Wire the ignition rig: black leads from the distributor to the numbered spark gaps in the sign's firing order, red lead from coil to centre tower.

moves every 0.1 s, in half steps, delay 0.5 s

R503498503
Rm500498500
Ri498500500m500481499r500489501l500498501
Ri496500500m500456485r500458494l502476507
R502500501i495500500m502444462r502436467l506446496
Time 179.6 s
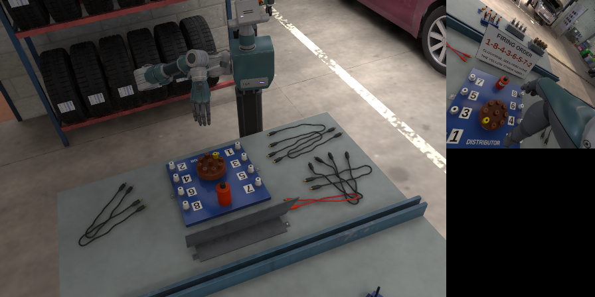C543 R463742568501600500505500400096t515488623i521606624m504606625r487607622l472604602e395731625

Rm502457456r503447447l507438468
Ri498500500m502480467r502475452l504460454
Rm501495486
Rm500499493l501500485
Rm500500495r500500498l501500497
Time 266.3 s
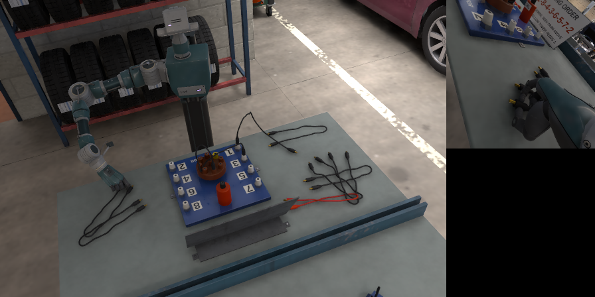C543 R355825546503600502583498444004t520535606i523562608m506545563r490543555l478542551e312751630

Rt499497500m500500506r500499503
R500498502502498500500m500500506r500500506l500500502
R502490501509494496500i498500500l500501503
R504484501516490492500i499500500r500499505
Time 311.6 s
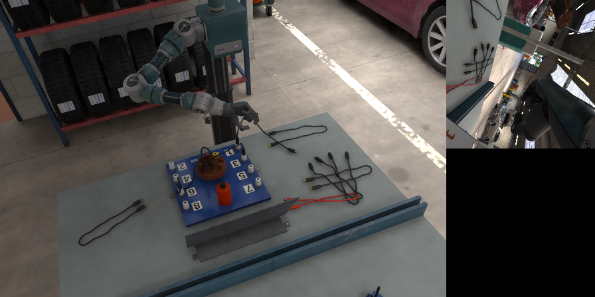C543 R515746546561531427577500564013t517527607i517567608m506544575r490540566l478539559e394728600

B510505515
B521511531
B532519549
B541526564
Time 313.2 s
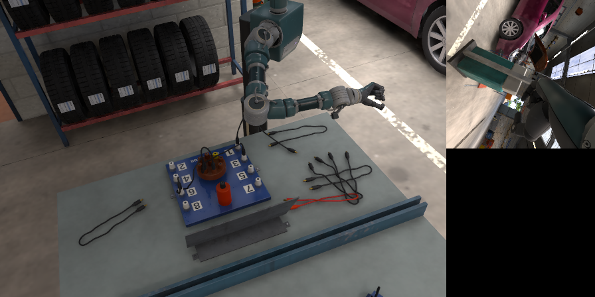C543 R647746571591531472530501596013t517527607i517567608m506544575r490540566l478539559e516728550

hold
hold
hold
hold
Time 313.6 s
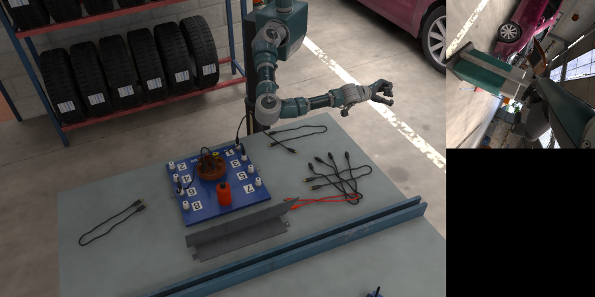C543 R652746575592530475527501596013t517527607i517567608m506544575r490540566l478539559e522727549

R497498505
hold
R497500503
R483506496499500504500
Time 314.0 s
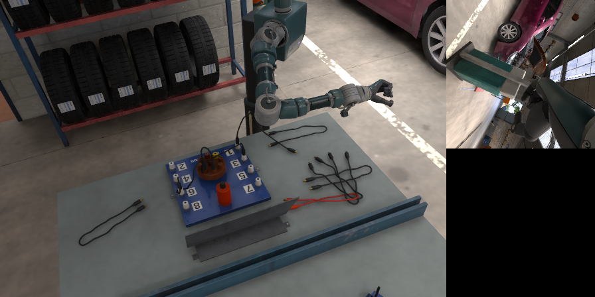C543 R653746574592531475527500596013t517527607i517567608m506544575r490540566l478539559e523728549

R465516490499498511500
R446528483500496523500
R439536478500496531500
R436542475499496535500
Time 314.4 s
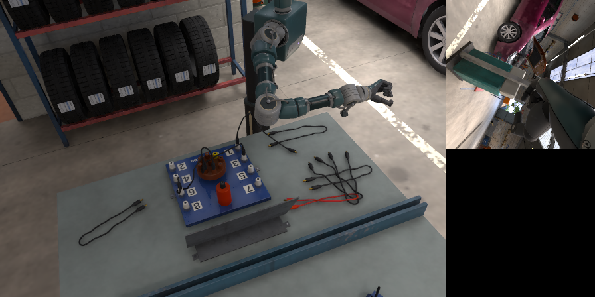C543 R653746574592531475527500596013t517527607i517567608m506544575r490540566l478539559e523728549

R439544478498494540500
R441544480498494540500
R446540481500494539500
R448538482500496539500
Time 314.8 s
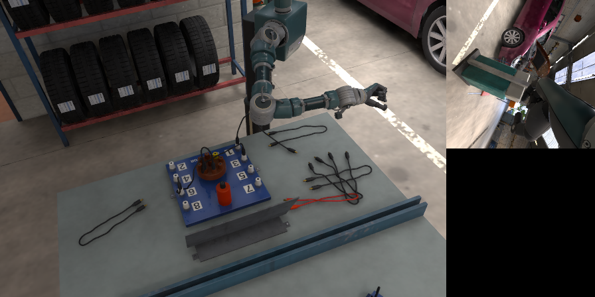C543 R645751571588540476525503597013t517527607i517567608m506544575r490540566l478539559e518726549

R450536484500496541500e505482495
R451538486498494542500
R453538485500494539500
R453538487500494539500
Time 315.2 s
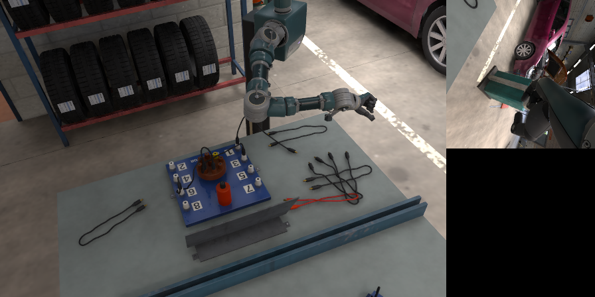C543 R632760567576561479519510598013t517527607i517567608m506544575r490540566l478539559e513722548

R453536487500496539500
R453538487500496541500
R451540488500496541500
R449542486502494539500
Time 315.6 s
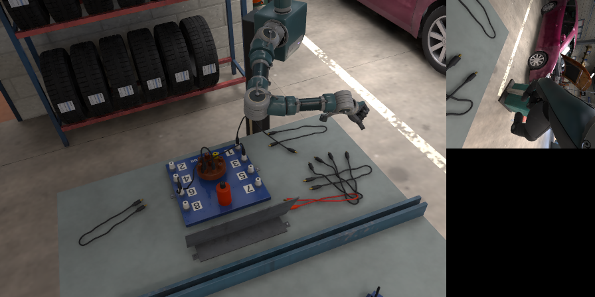C543 R621769563557580481512514598013t517527607i517567608m506544575r490540566l478539559e513719548

R447544485502494539500t499496500i499503500
R444546483502494539500t499491501i499509500
R442546484502494541500t498488504i498514505
R438548483504494540500t497484511i498517513
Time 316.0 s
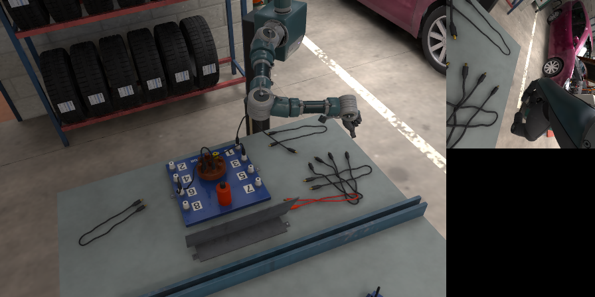C543 R611777560534593484504516599013t517527607i517567608m506544575r490540566l478539559e517719547

R435548481504494538500t499485514i499511514e521508501
R431548480504494538500
R429546479504492538500i500502503
R422546479506492540500
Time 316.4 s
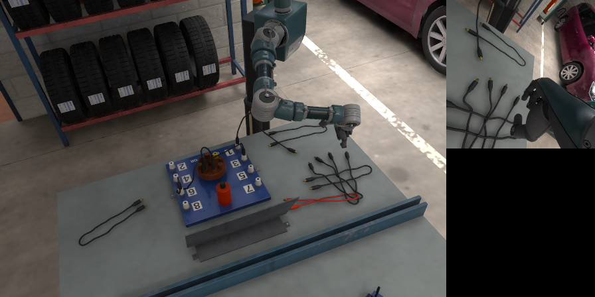C543 R599787556509599486496514599022t517522607i516573608m506544575r490540566l478539559e521720547

R422546479505492538500
R433552482504494530500
R450558488502494522500
R470552495501496512500
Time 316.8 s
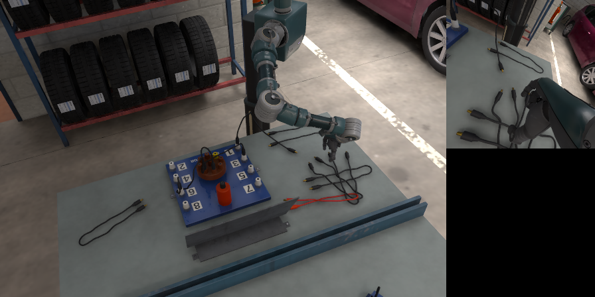C543 R585797552483598489489509599045t515505622i515587623m506544575r490540566l478539559e525722547

R487540499
R496522501
R499508502
hold
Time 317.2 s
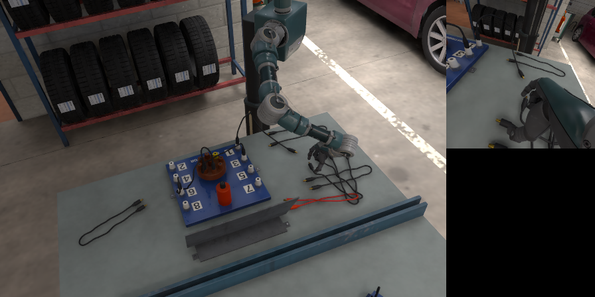C543 R570807548461592492483501598046t515505622i515588623m506544575r490540566l478539559e528727549

hold
R501498504500500500500
R506504507504500501500
R511512510511502501500
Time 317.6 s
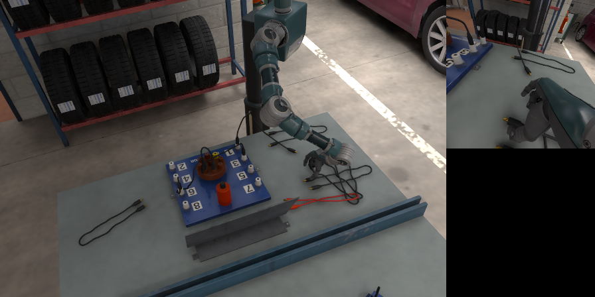C543 R567814547457590492481500598046t515505622i515588623m506544575r490540566l478539559e531731550

R510516508513502503500
R507516504511502501500
R503518503
R499520504
R499518502
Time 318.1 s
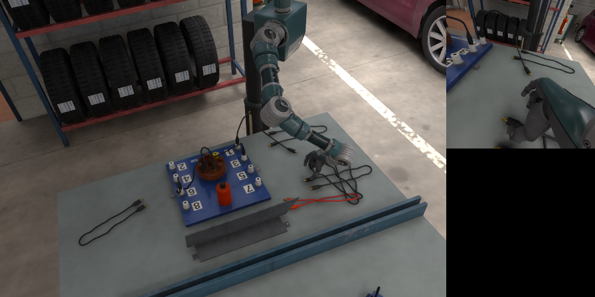C543 R568815548457590494481498598046t515505622i515588623m506544575r490540566l478539559e531732550

R500512500
R501506489
R504500476
R507498461t498500500
